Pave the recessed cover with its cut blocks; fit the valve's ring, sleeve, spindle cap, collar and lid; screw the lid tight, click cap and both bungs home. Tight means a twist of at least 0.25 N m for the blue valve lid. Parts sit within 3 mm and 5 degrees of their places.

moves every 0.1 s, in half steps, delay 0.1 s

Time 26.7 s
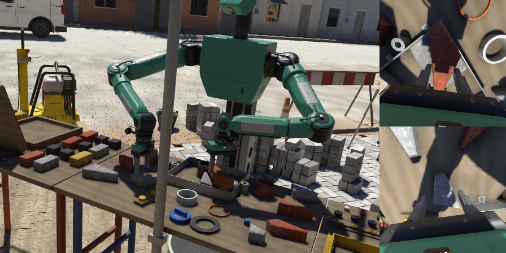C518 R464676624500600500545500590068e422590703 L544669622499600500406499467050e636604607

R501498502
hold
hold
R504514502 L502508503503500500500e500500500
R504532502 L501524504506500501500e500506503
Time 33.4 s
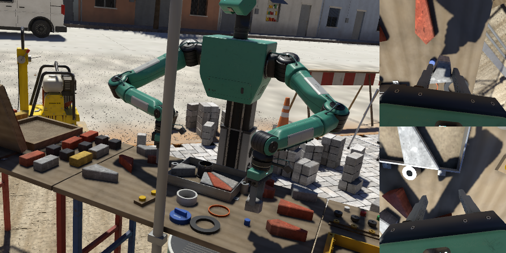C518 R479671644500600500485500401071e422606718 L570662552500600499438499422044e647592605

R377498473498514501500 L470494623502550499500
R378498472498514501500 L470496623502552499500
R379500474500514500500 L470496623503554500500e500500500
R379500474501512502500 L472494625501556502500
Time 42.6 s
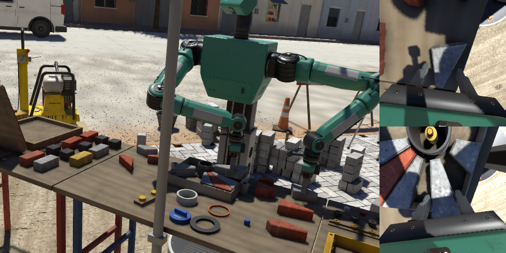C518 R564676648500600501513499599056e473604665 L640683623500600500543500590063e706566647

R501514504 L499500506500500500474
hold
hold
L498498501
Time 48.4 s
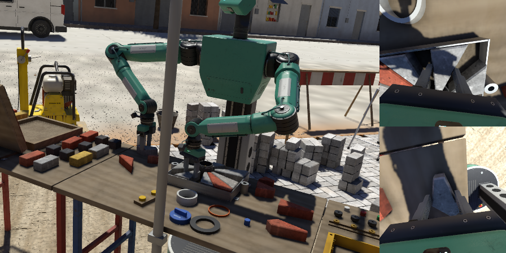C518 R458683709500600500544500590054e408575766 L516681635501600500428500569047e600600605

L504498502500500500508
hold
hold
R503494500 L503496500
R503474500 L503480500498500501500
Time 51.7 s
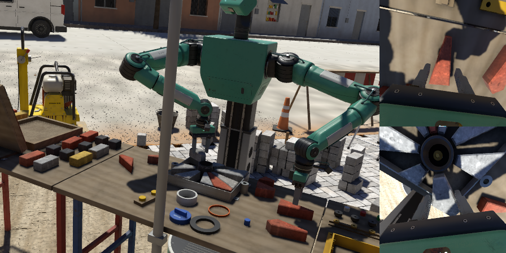C518 R527668671500600500406500466054e442574674 L620677586500600500457500410055e691578629

R495496504 L495498504
R494496505 L494496505
hold
hold
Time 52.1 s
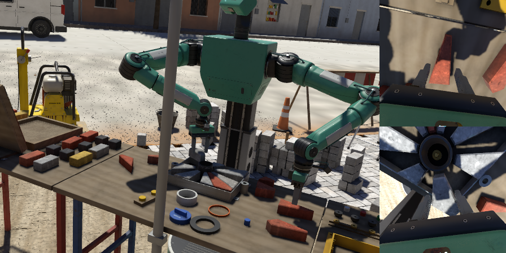C518 R526668671500600500406500466054e441574674 L619676586500600500456500410055e690578628

R500500503501500502500 L500500503
R498514504 L500514503
R496530505 L500528503
R496538505 L500530503
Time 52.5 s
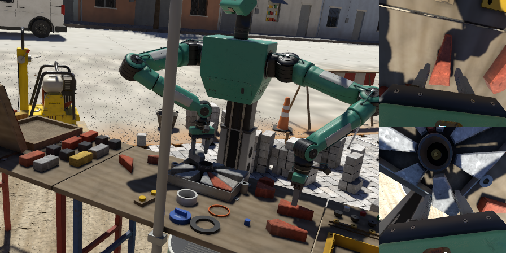C518 R526671672500600501406500466054e442575674 L619679586500600500456500410055e690579628

R498540507 L498524504
R498532504 L500512503
R499520506 L500502503498500501476
R498508504
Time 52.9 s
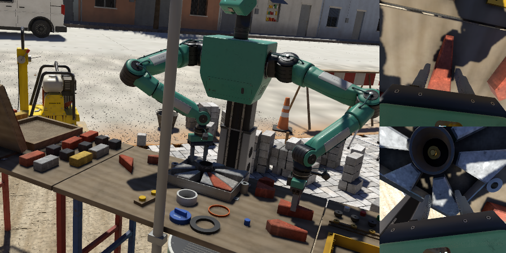C518 R525679672500600500406500466054e443581675 L619684586500600500456500410055e688581627

hold
R500496503
R500498503500500503510
R500498503500500503508
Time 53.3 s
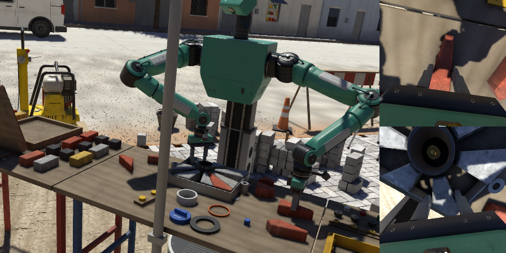C518 R525680672500600500406500466054e443582675 L619684586500600500456500410042e689581627

R500498503500500500500
hold
R498496504 L500492503
R494482505 L500472503
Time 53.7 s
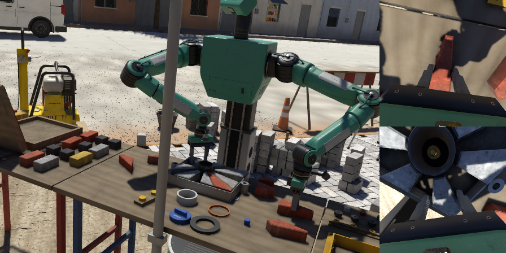C518 R525680672499600500406499466062e443582674 L619684586500600500456500410042e689581627

R486468505499504498500 L498448501
R464466509499526498500 L498426504
R442472516500550500500 L493414508500502500500e514470509
R432482519500568500500 L477426520500516500500e503480500
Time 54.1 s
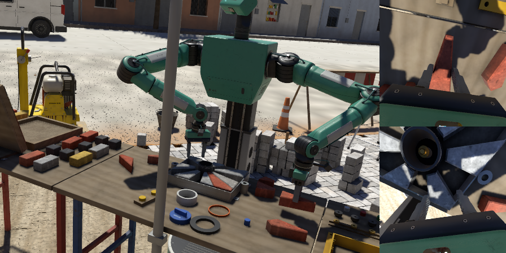C518 R520674673500600500402500479062e438578678 L619672586500600500456500410042e691578629

R431490518500578500488 L459450536500536500500e495492494
R433496518500582500500 L445472547500558500500e485502484
R439498516500582500500 L437482553500576500500e477508477
R441500515500580500500 L440488553500584500500e471514475
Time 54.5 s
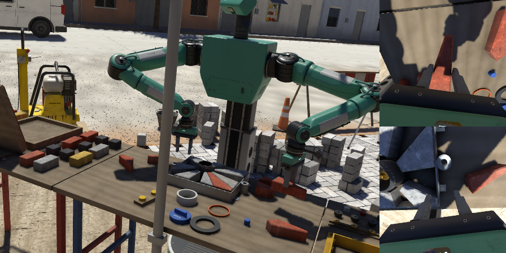C518 R505672676500600500407500538050e424579695 L610663594500600500429500430042e691575629

R441500515498582501500 L443492551500586500500e469512473
R439502516498582501500 L446496548500586500500e465512471
R436502518500582500500 L448494547500586500500e463512471
R431506518500582500500 L450496546502586499500e463512471
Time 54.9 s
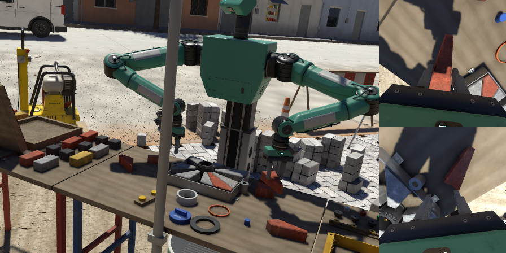C518 R494672679500600500440500580050e415582713 L599662603500600500402500480042e685577623

R429510519500576500500 L450496543500586500500e460512470
R442514516500554500500 L451496542500586500500e458514471
R458516511500530500500 L453494544500586500500e458510471
R479510506498514501500 L453496544500588500500e451508469
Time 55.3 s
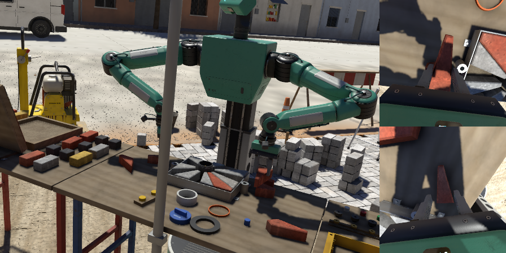C518 R478675682500600500492500600050e409582731 L587662613500600500414500552042e677580617

L453498544500588500500e446508468
L450496543500586500500e443508468
R501498502 L450496546500584500500e439506469
L449498549500586500500e431506469
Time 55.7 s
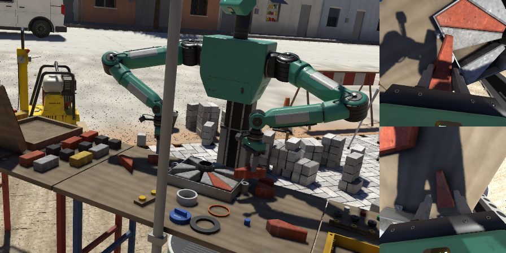C518 R477676683500600500496500600050e409582734 L576662623500600500465500594042e666582610

L445498550500584500500e424508470
L440506553502584499500e414512470
L438512554500580500500e409514473
L454520542500556500500e425516484
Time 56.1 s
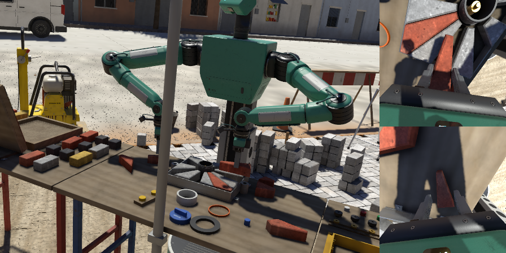C518 R477676683500600500496500600050e409582734 L565664632500600500522500598042e650584603

L472522526500532500500
L490514513500514500500
L501502504
hold
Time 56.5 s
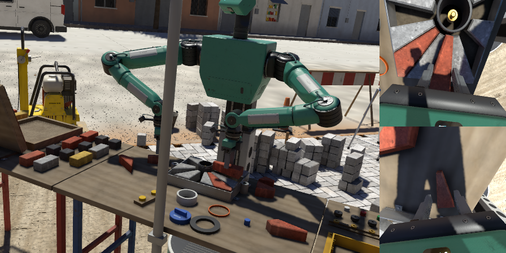C518 R477676683500600500496500600050e409582734 L557668638500600500550500587042e639587601

hold
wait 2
L503496500
R503498500 L506496501
hold
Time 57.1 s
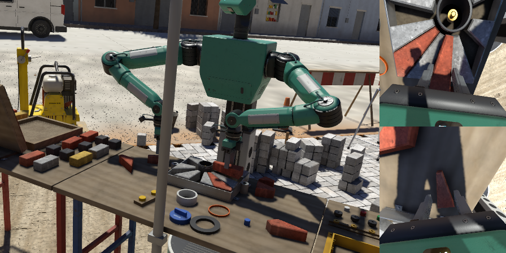C518 R477676683500600500496500600050e409582734 L557668638500600500549500587042e639587601

hold
hold
L501512502501502502500
L503526500504502502500
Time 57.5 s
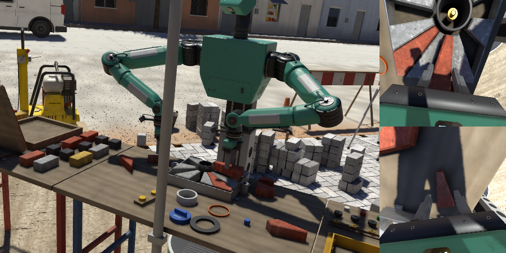C518 R477676682500600500496500600050e409582734 L558668638500600500549500587042e639587601

L504532499
L504530499
L502524503
L501516502
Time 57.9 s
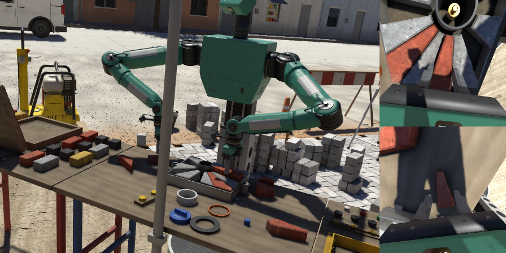C518 R477676682500600500496500600050e409582734 L558676638499600502550498587042e640591602

R502500503
L501500502500500500510
L502498503500500500508
hold
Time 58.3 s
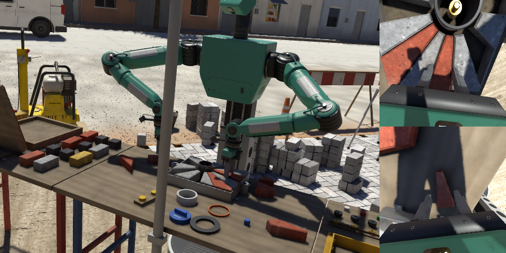C518 R477676683500600500496500600050e409582734 L558678638499600502550499587042e640592603

hold
L503496500
L516486501497500500500
L536474505496500498500
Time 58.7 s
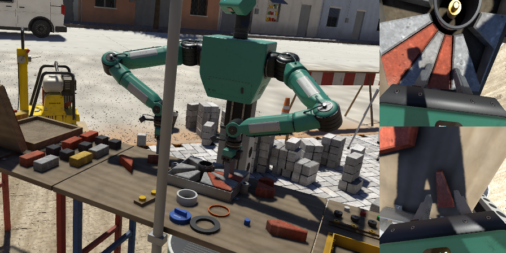C518 R477676683500600500496500600050e409582734 L559678638499600502550499587050e640592603

L570474510496500498500
L600480512497502500500e594468521
L618488516e612464535
L625496516
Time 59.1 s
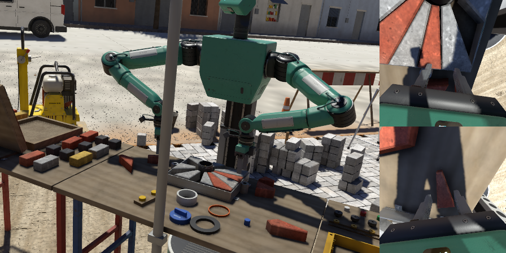C518 R477676683500600500496500600050e409582734 L575673640500600499551501586050e653587606

L622504515502502499500
L612508515
R500498500 L581514511
L552518508
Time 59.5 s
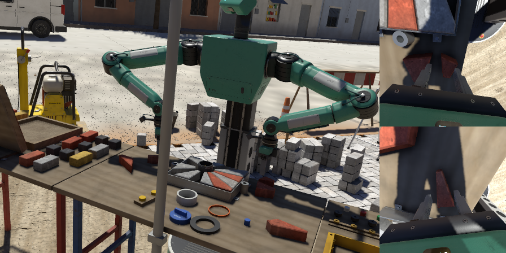C518 R477676683500600500496500600050e409582734 L601674643500600500551500586050e680580619

L524512505
hold
L501498502
hold
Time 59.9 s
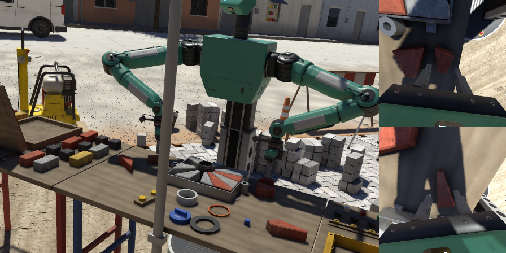C518 R477676682500600500496500600050e409582733 L605676643500600500551500586050e686579624

L501502502
L501516502
L500528503
L501530502e483510488
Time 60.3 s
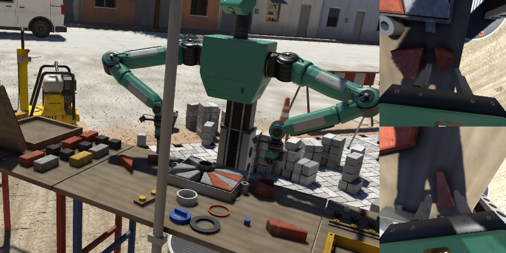C518 R477676682500600500496500600050e409582733 L605679643500600500551500586050e685579624

L501524502e488508491
L500512500e495506496
L500504503498502501476e495502496
Le499500498
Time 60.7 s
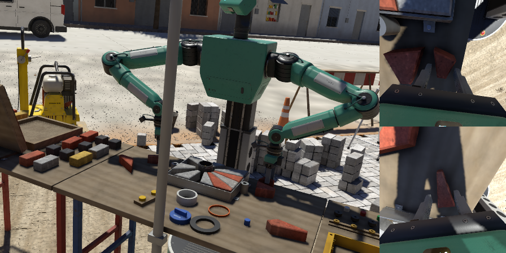C518 R477676682500600500496500600050e409582733 L605683643500600500551500586050e683581622

L500498503500500500500
hold
L501494502
L501474502
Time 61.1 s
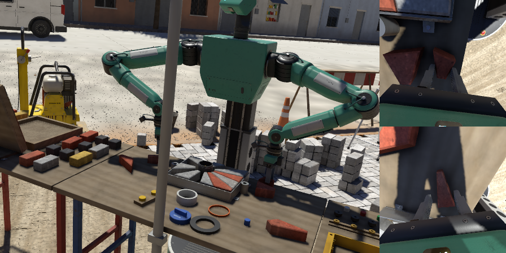C518 R477676682500600500496500600050e409582733 L605684643500600500552500585036e683582622

L500452503
L500430503
L495422504
L478434504500504500500
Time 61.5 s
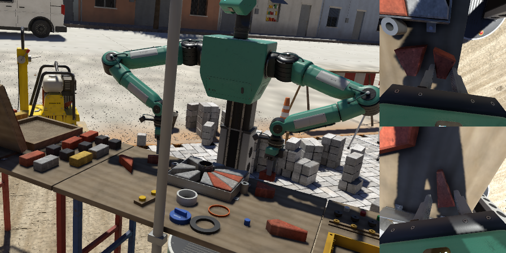C518 R477676682500600500496500600050e409582733 L605672643500600500552500586036e686578624

L458454507500514500500e463494465
L427468516500528500500e419510433
L403476528500542500500e380524418
L397482543500552500500e358528419
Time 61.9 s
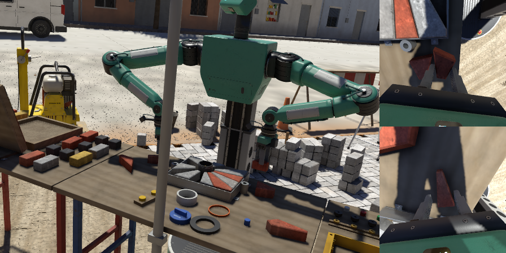C518 R477676682500600500496500600050e409582733 L593663646500600500564500576036e679576618

L402486552500556500500e352526431
L400488551500560500500e344520443
L394488546500564500500e338510455
L390490544500564500500e337504471
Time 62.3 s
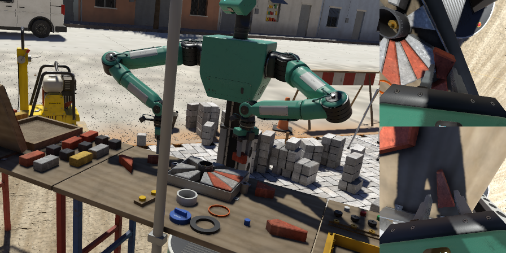C518 R477676682500600500496500600050e409582733 L571660656500600500591500541036e646582602

L386492544501564502500e336496486
L389496542501558502500
L395502540500552500500
L420514531498536501500
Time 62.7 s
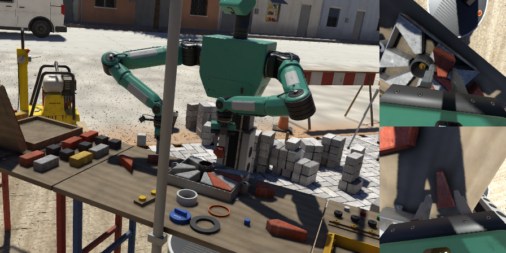C518 R477676682500600500496500600050e409582733 L546660665501600500600499496036e610582598

L447526523500520503500
L477536510501508502500
L497538502
L504524502
